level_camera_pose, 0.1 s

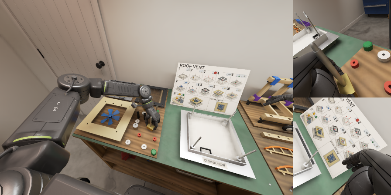R 541 316 251, 0 100 0, -18 0 98, 81, tips 13 -10 103, 18 89 104, 3 90 105, -11 90 102, -24 88 86. L 22 499 296, -17 95 -24, -83 -1 56, 22, tips 12 -16 104, 13 -63 105, 5 -37 56, -8 -33 51, -18 -33 46. Base. Camera 542, 0 68 73, 100 0 0
R635579313500600500482500598081t500500500i500500500m500500500r500500500l500500500 L505625324483595476417499556022t500500500i500500500m500500500r500500500l500500500 B500500500

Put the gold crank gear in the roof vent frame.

L509612322483596475416499554007t501481496i502518496m500500499r500500498l500500499
